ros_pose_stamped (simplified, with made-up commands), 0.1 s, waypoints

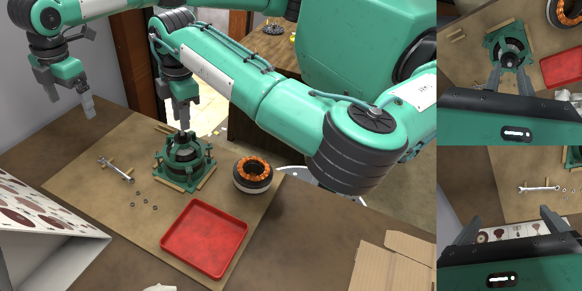R 782 -167 1013, 0 0 -100, -54 84 0, 110. L 568 -19 998, 0 0 -100, 0 100 0, 30. Base. Camera 754 502 1446, -35 -63 -69, -89 46 2
right_pose: {position: {x: 0.7820, y: -0.1670, z: 1.0130}, orientation: {x: 0.282, y: -0.959, z: 0.002, w: 0.001}}
right_gripper: {position: 0.1100}
left_pose: {position: {x: 0.5675, y: -0.0195, z: 0.9981}, orientation: {x: 0.001, y: -1.000, z: -0.002, w: 0.002}}
left_gripper: {position: 0.0299}
base: {forward: 0.0000, left: 0.0000, turn_left: 0.000}

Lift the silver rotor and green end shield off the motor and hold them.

right_pose: {position: {x: 0.7820, y: -0.1675, z: 1.0128}, orientation: {x: 0.282, y: -0.959, z: 0.002, w: 0.001}}
left_pose: {position: {x: 0.5687, y: -0.0189, z: 0.9883}, orientation: {x: 0.000, y: -1.000, z: 0.000, w: 0.001}}
base: {forward: -0.0002, left: 0.0000, turn_left: 0.000}
